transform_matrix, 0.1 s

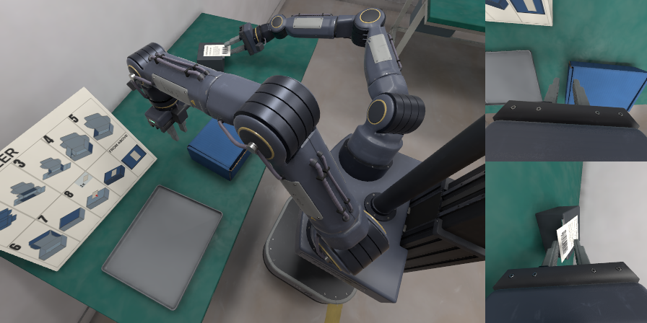R 723 -358 88, 81 42 -42, 36 21 91, 30. L 570 149 176, -1 0 -100, -2 -100 0, 26. Base. Camera 201 404 711, 26 -43 -87, -86 -51 -1
right matrix: -0.468 0.364 0.806 0.723 0.884 0.214 0.416 -0.358 -0.021 0.907 -0.421 0.088; gripper: 0.030
left matrix: 1.000 -0.024 -0.006 0.570 -0.024 -1.000 -0.004 0.149 -0.006 0.004 -1.000 0.176; gripper: 0.026
base: 0.000 0.000 0.000

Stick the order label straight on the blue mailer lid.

right matrix: -0.466 0.364 0.806 0.724 0.884 0.214 0.415 -0.358 -0.021 0.907 -0.422 0.088; gripper: 0.000
left matrix: 1.000 -0.024 -0.006 0.570 -0.024 -1.000 -0.005 0.148 -0.006 0.005 -1.000 0.176
